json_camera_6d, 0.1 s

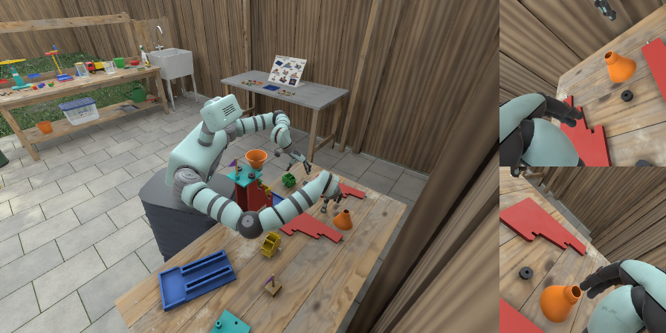R 326 155 947, 2 81 59, 77 -39 51, 70, tips 13 -2 105, 18 81 105, 3 81 105. L 234 22 1139, 3 80 59, -97 -13 22, 81, tips 13 10 103, 18 -89 104, 3 -90 105. Base. Camera 867, -3 -81 -59
{"right": {"position": [0.326, 0.155, 0.947], "rotation": [-0.643, -0.441, 0.626, 0.765, -0.394, 0.509], "gripper": 0.070, "thumb": [0.013, -0.002, 0.105], "index": [0.018, 0.081, 0.105], "middle": [0.003, 0.081, 0.105]}, "left": {"position": [0.234, 0.022, 1.139], "rotation": [-0.259, 0.579, -0.773, -0.966, -0.131, 0.225], "gripper": 0.081, "thumb": [0.013, 0.010, 0.103], "index": [0.018, -0.089, 0.104], "middle": [0.003, -0.090, 0.105]}, "base": [0.000, 0.000, 0.000]}

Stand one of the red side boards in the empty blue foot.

{"right": {"position": [0.345, 0.204, 0.971], "rotation": [-0.682, -0.412, 0.604, 0.730, -0.422, 0.537], "gripper": 0.071, "thumb": [0.013, -0.002, 0.105], "index": [0.018, 0.080, 0.105], "middle": [0.003, 0.081, 0.105]}, "left": {"position": [0.235, 0.022, 1.140], "rotation": [-0.259, 0.579, -0.773, -0.966, -0.132, 0.224], "gripper": 0.081, "thumb": [0.013, 0.010, 0.103], "index": [0.018, -0.089, 0.104], "middle": [0.003, -0.090, 0.105]}, "base": [0.000, 0.000, 0.000]}
